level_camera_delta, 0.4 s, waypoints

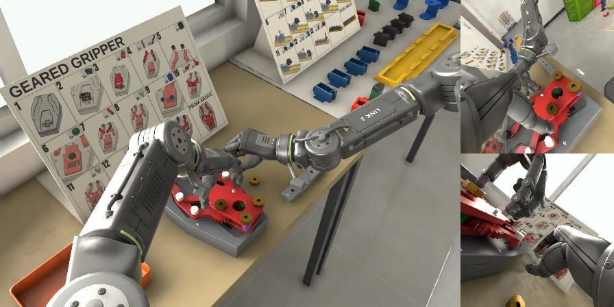R 7 651 600, -61 78 15, -75 -63 20, 16, tips 12 20 105, 12 59 106, 5 36 62, -8 33 55, -18 33 50. L -8 609 488, 8 100 -3, -69 3 -73, 71, tips 12 3 104, 20 -81 105, 5 -81 105, -8 -33 56, -18 -33 50. Base. Camera 701, 1 72 69, 100 -1 0

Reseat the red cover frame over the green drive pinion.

R500500500500500500499t500500500i500500500m499500500r500500500l500500499 L534501481503481505499t500500500i500500500m500500500r500500499l500500500 B500500500
